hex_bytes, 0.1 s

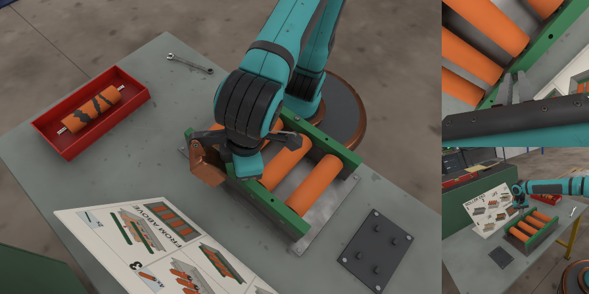R 34 545 258, 0 100 0, 15 0 -99, 12. Camera 650, -2 86 50, 100 2 0

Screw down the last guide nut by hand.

8008008007F97FEA94FFF
